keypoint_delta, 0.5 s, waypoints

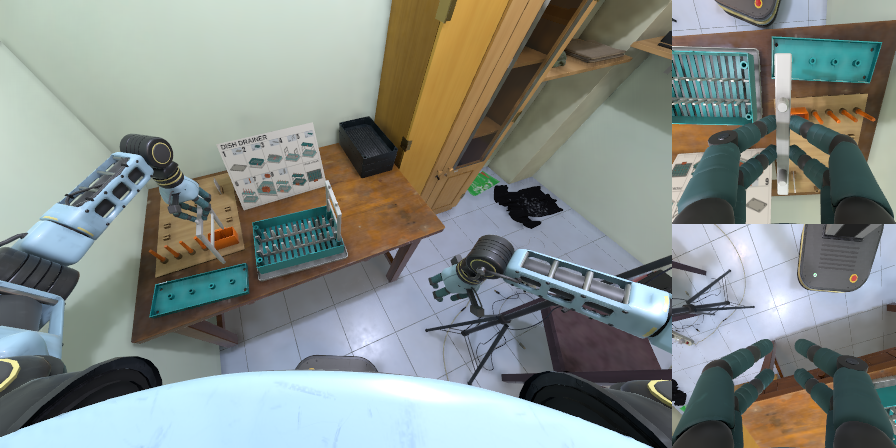R 306 627 203, 0 100 1, -100 0 -6, 22, tips 19 -19 131, 19 19 131, -19 19 131, -19 -19 131. L -408 528 405, 0 100 0, -95 0 -30, 6, tips 19 10 130, 19 -12 131, -19 -12 130, -19 11 130. Base. Camera 836, 0 82 57, 100 0 0

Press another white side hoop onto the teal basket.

R497500503506500498498500498t500500499i500501500m500500500r500499500 L498502502506500502494500498t499469479i500547454m500546459r500456459
